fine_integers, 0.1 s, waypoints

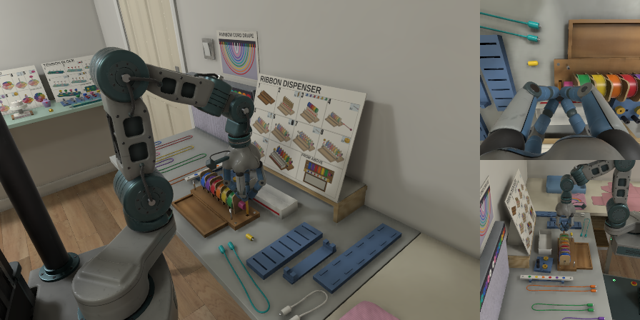R 443 161 98, 0 0 -100, 55 84 0, 11, tips 0 -14 157, 13 0 157, 0 15 157, -17 0 157. Base. Camera 157 -544 605, 33 82 -46, 91 -41 -9
44330,16150,9787,8958,30091,52,1060,0,-1412,15677,1321,0,15742,0,1548,15715,-1654,0,15707,0,0,0

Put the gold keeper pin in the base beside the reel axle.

44235,16316,9040,8962,30089,50,0,0,-667,15292,14,0,15040,0,247,15020,-410,0,15028,15,4,3
